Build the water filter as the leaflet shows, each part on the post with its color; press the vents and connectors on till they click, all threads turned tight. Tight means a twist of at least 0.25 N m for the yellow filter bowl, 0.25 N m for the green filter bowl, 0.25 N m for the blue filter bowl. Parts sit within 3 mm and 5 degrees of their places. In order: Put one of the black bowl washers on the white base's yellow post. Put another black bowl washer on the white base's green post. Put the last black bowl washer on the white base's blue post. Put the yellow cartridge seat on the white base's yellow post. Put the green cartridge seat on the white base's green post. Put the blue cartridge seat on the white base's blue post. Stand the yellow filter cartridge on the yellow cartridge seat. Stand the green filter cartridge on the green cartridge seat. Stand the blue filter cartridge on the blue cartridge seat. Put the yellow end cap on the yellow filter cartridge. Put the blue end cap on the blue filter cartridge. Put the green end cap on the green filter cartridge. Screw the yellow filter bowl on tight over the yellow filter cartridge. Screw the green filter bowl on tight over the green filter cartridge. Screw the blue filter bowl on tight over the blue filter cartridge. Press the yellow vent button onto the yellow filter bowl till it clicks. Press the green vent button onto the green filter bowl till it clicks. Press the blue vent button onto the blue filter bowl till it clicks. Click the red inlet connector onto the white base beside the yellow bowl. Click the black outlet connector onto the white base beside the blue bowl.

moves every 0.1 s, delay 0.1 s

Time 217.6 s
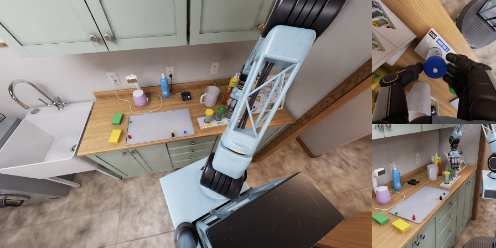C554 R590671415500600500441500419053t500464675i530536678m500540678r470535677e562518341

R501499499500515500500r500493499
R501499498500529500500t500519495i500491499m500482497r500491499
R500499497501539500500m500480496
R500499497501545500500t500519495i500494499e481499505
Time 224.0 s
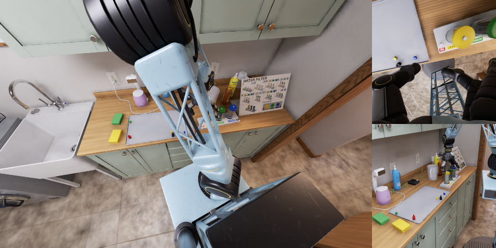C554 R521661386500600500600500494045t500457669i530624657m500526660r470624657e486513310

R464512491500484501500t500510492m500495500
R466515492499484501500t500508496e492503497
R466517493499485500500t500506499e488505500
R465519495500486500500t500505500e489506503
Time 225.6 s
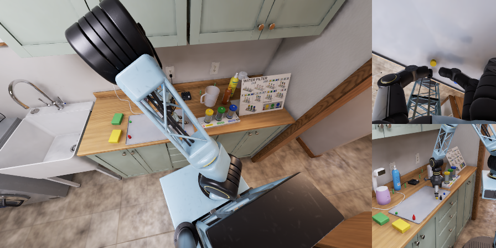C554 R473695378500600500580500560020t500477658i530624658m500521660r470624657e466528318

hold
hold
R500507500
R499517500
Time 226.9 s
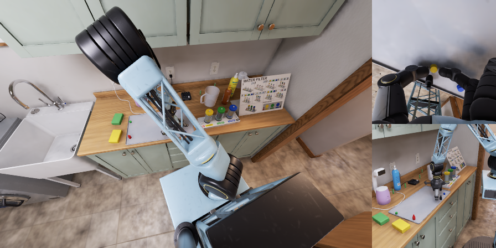C554 R473703378500600500580500560020t500477658i530624658m500521660r470624657e463532324

Rm500495500
R500500501t500504500m500495500
Rt500503500m500495500
Rt500499499m500499499
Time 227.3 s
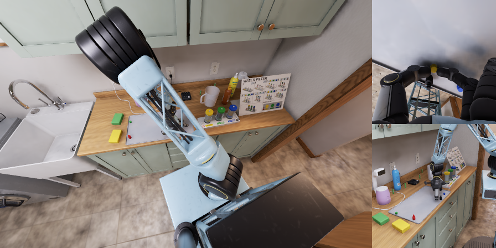C554 R473703378500600500580500560011t500482658i530623658m500515660r470624657e463532324

Rt500501498i500499500m500496497r500499501
Ri500497503m500496497r500496504
R500499500t500504498i500496503m500495498r500494505
Ri500497503m500494498r500493506
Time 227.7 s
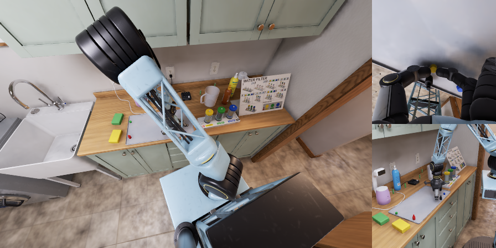C554 R473703378500600500580500560010t500481658i530620661m500514659r470623658e463532324

R500498500t500505498i500496503r500493505
R500497500i500492506m500492497r500493505
R501491500t500506497i500492506m500491495r500494505
R502483500500499500500i500492505m500490495r500492505
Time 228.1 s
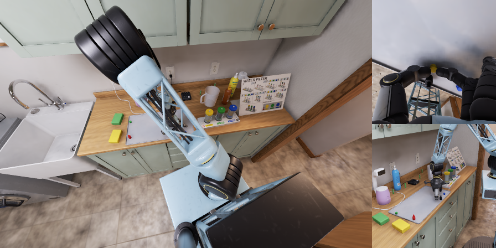C554 R473702378500600500580500560010t500481658i530615665m500514660r470614666e463532323

R513473504500494500500t500507497i500494504r500492505
R528464510500487500500
R543463516499480500500i500494503r500493504
R553468519499474499500i500496502r500493504
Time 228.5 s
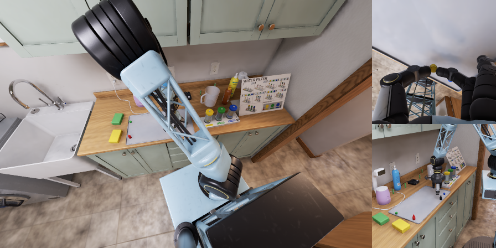C554 R479691380500600501574500568010t500481658i530607671m500514660r470606671e472524319

R557472520500471499500
R558472520500469499500t500507496i500496502r500496502e543484506
R559471520499469499500e540486504
R558471520499469499500e540487503
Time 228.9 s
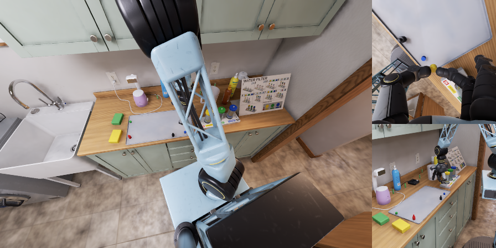C554 R503677389499600501538500592010t500481658i530602673m500514660r470599675e491515322

R558471519500470499500i500496501r500498501e537489502
R558471519500472499500e533492501
R553477517499477499500i500497501e527496505
R547486516500483499500e520500509
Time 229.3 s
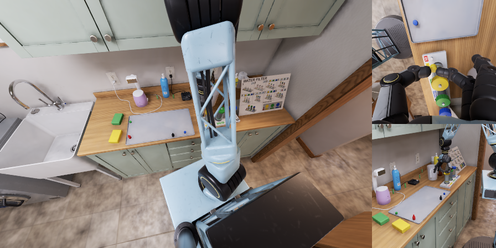C554 R528665398499600500494500600010t500481658i530596675m500514660r470597676e509510323

R532499512500489499500e510503513
R515510505e501506515
R504511502e497505511
Re498502504
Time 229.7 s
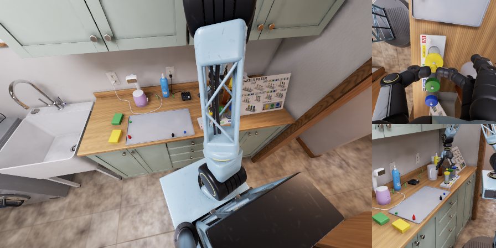C554 R542663403500600500476500597010t500481658i530595676m500514660r470597676e514511328

hold
hold
hold
hold
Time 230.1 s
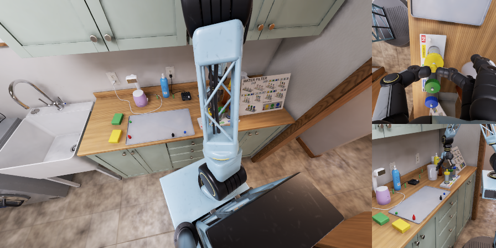C554 R543664403500600500476500597010t500481658i530595676m500514660r470597676e514511329

R501505501
R502510502
R501510502
R500507500
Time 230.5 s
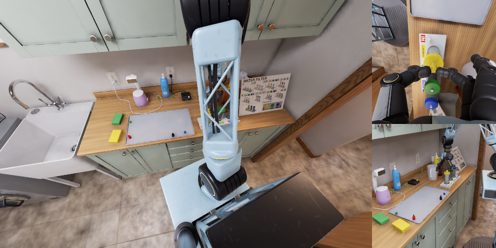C554 R543666403500600500476500597010t500481658i530595676m500514660r470597676e514512331

R500504499
hold
hold
hold
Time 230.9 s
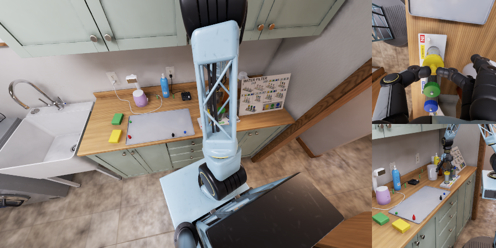C554 R543668403500600500476500597010t500482658i530595676m500514661r470597676e513513333

R500504500t500508495i500501500m500487493
R500509500t500512493i500502499m500481489r500501499
R500512500t500514492i500501500m500479488r500500499
R500515500i500499500m500478488r500499500
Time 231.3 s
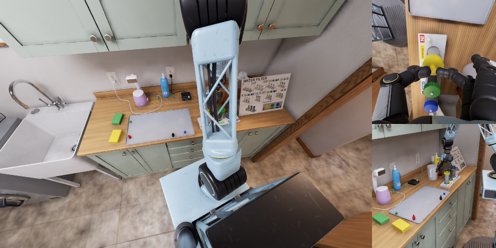C554 R543669404500600500476500597010t500481658i530596676m500514659r470597676e513513334

R500514500
R500512500m500478489r500498501
R500504500
R500496500
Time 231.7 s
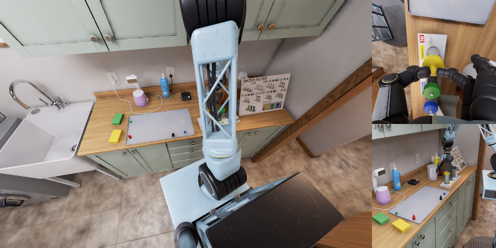C554 R543670404500600500476500597011t500481656i530595676m500515658r470596676e513514335

R500495500
hold
Ri500499501m500478486
hold
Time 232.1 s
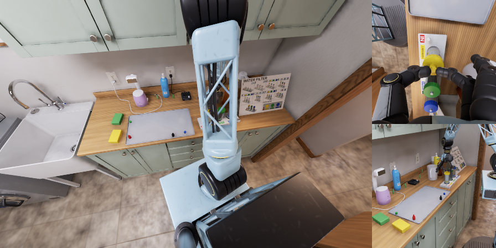C554 R543669403500600500476500597009t500481659i530595676m500513661r470595676e514513333

Rt500511493m500483489
Rt500504498i500500499m500494497
Rt500499500m500501500
R500497500i500501499
Rt500499500m500502500
Rt500498500i500504498m500503500r500504498
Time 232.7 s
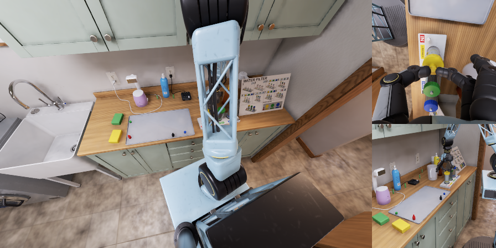C554 R543668404500600500476500597010t500481659i530594676m500514661r470595676e514513332

Rt500496499i500513493m500506499r500516492
Ri500522488m500506499r500517491
Ri500518489r500516490
Ri500513491m500502500r500513490
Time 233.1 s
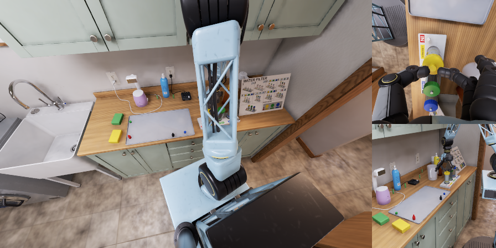C554 R543668404500600500476500597018t500478658i530607670m500519660r470608670e514513332

Ri500510492r500512490
Rr500509493
R499499500i500505496r500506496
R495494500500499500500
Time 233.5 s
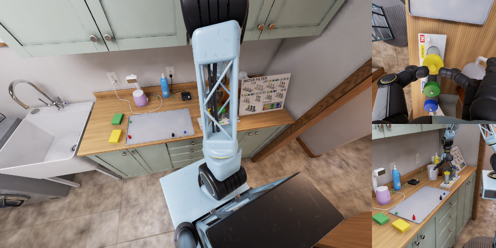C554 R543668404500600500476500597021t500477658i530622659m500521660r470622659e514513332

R488490500500496500500t500501500
R470492499500489500500
R452498500500482500500r500501499e488498489
R440504500500475500500e484501493
